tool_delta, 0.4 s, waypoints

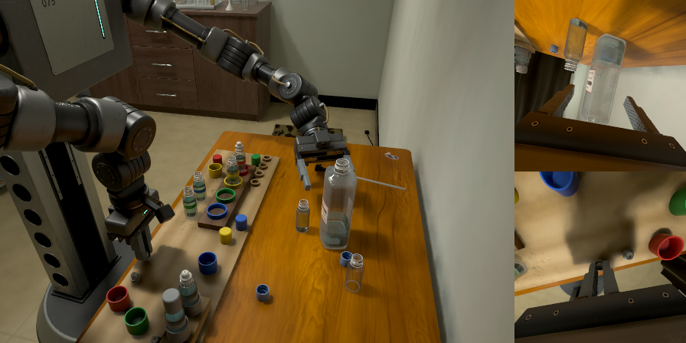R -239 554 557, 0 100 0, -31 0 -95, 11. L 149 476 679, 13 32 -94, 99 0 14, 90. Base. Camera 590, -1 55 84, 100 2 0

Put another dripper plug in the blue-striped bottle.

R503472450500500499496 L500500500500500500500 B500500500
